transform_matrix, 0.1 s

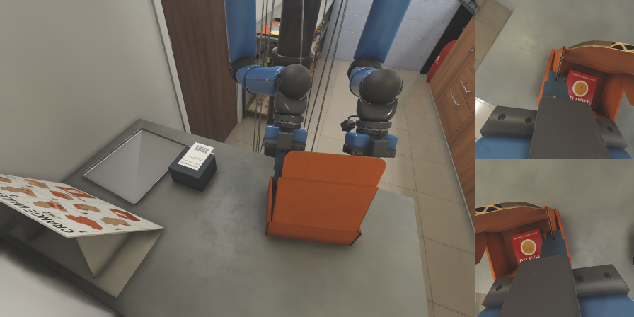R 506 -97 180, 52 -8 -85, -18 -98 -2, 2. L 522 101 178, 53 -1 -85, 2 -100 2, 2. Base. Camera 854 -173 610, -68 -5 -73, -6 100 -2
right matrix: 0.834 -0.184 0.520 0.506 -0.167 -0.983 -0.080 -0.097 0.525 -0.019 -0.851 0.180; gripper: 0.002
left matrix: 0.851 0.020 0.525 0.522 0.029 -1.000 -0.009 0.101 0.525 0.023 -0.851 0.178; gripper: 0.002
base: 0.000 0.000 0.000

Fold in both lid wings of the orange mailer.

right matrix: 0.724 -0.181 0.666 0.487 -0.158 -0.983 -0.096 -0.096 0.672 -0.036 -0.740 0.163; gripper: 0.000
left matrix: 0.740 0.016 0.672 0.503 0.040 -0.999 -0.020 0.103 0.671 0.042 -0.740 0.162; gripper: 0.000
